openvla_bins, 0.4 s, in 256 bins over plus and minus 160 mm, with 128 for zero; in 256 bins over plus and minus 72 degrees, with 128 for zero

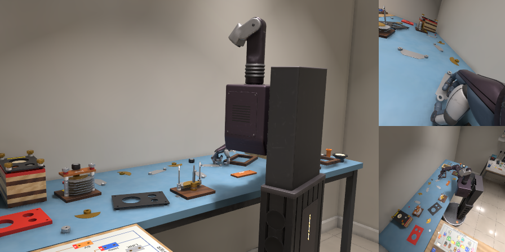R 156 196 1729, -7 98 -20, -100 -7 0, 17, tips 14 19 91, 14 60 91, 5 36 63, -8 34 56, -18 33 50. Base. Camera 455, 1 -99 -15

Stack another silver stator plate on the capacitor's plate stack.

128 132 128 128 128 128 40 128 131 128 128 125 128 128 128 128 128 128 128 128 128 128 128 128 128
